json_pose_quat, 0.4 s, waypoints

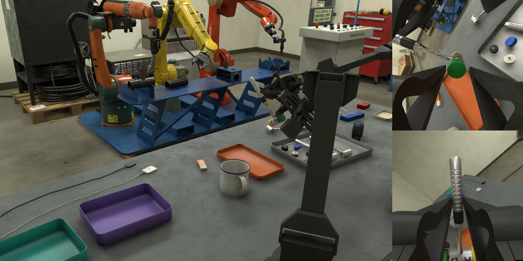R 494 2 224, 28 95 -10, 76 -29 -58, 15. L 404 16 156, 76 -25 -59, -64 -39 -66, 37. Camera -165 997 582, 64 -66 -39, -72 -70 1
{"right": {"position": [0.494, 0.002, 0.224], "rotation": [0.547, -0.703, -0.240, -0.387], "gripper": 0.015}, "left": {"position": [0.404, 0.016, 0.156], "rotation": [0.143, -0.717, 0.532, -0.427], "gripper": 0.037}}

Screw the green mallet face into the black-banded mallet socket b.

{"right": {"gripper": 0.005}, "left": {"position": [0.402, 0.014, 0.156], "rotation": [-0.032, -0.872, 0.190, -0.450]}}
